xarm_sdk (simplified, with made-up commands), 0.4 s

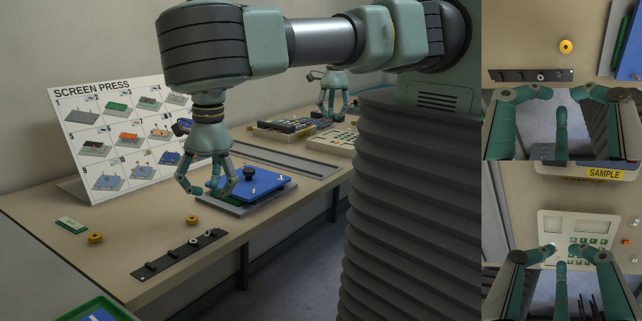R 541 -211 920, 0 0 -100, -24 -97 0, 25, tips 0 -20 147, 18 10 147, -18 10 146. L 291 434 898, 0 -1 -100, 67 -74 0, 29, tips 0 23 133, 20 -11 133, -19 -11 133. Base. Camera -328 826 1229, 75 -57 -34, -60 -80 0
right.set_servo_cartesian([541.4, -211.4, 920.0, -179.8, 0.0, -13.6])
right.set_gripper_position(150)
right.move_thumb(0.0, -20.4, 146.7)
right.move_index(18.2, 10.4, 147.1)
right.move_middle(-17.8, 9.7, 146.5)
left.set_servo_cartesian([290.8, 434.1, 897.5, 179.7, 0.3, 42.1])
left.set_gripper_position(174)
left.move_thumb(0.0, 23.1, 132.9)
left.move_index(19.7, -11.4, 132.9)
left.move_middle(-18.9, -10.9, 132.5)
base.move(0.0, 0.0, 0.0)

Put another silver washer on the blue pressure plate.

right.set_servo_cartesian([541.5, -211.5, 919.9, -179.7, 0.1, -13.6])
right.set_gripper_position(151)
right.move_thumb(0.0, -19.7, 146.6)
right.move_index(17.9, 9.8, 147.1)
right.move_middle(-17.9, 9.5, 146.5)
left.set_servo_cartesian([277.4, 485.4, 846.9, 179.9, 0.1, 42.2])
left.move_thumb(0.0, 23.0, 132.9)
left.move_index(19.8, -11.2, 132.9)
left.move_middle(-18.5, -10.8, 132.2)
base.move(-0.1, 0.1, 0.0)
